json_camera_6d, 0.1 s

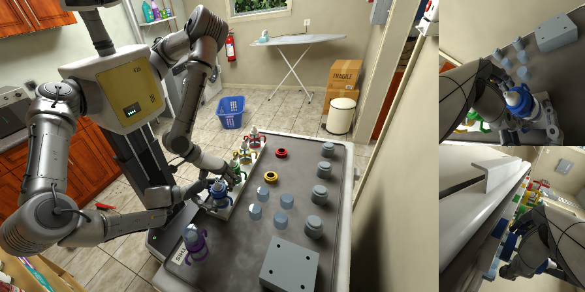R 0 204 750, 90 36 -22, 41 -60 68, 75, tips 11 6 134, 24 97 135, 7 97 136, -11 97 132. L -4 147 711, 15 79 60, -98 5 19, 66, tips 12 -11 134, 24 -95 136, 6 -91 135, -12 -91 131. Base. Camera 658, -16 -79 -60
{"right": {"position": [0.000, 0.204, 0.750], "rotation": [-0.115, 0.711, 0.693, 0.412, -0.601, 0.685], "gripper": 0.075, "thumb": [0.011, 0.006, 0.134], "index": [0.024, 0.097, 0.135], "middle": [0.007, 0.097, 0.136], "ring": [-0.011, 0.097, 0.132]}, "left": {"position": [-0.004, 0.147, 0.711], "rotation": [-0.123, 0.616, -0.778, -0.980, 0.047, 0.192], "gripper": 0.066, "thumb": [0.012, -0.011, 0.134], "index": [0.024, -0.095, 0.136], "middle": [0.006, -0.091, 0.135], "ring": [-0.012, -0.091, 0.131]}, "base": [0.000, 0.000, 0.000]}

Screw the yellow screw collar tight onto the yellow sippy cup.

{"right": {"position": [-0.010, 0.203, 0.754], "rotation": [-0.115, 0.711, 0.693, 0.412, -0.601, 0.685], "gripper": 0.078, "thumb": [0.012, 0.005, 0.134], "index": [0.024, 0.099, 0.135], "middle": [0.007, 0.099, 0.135], "ring": [-0.011, 0.098, 0.132]}, "left": {"position": [-0.006, 0.134, 0.701], "rotation": [-0.122, 0.616, -0.778, -0.980, 0.047, 0.191], "gripper": 0.068, "thumb": [0.012, -0.010, 0.134], "index": [0.024, -0.094, 0.136], "middle": [0.006, -0.092, 0.135], "ring": [-0.012, -0.093, 0.131]}, "base": [0.000, 0.000, 0.000]}
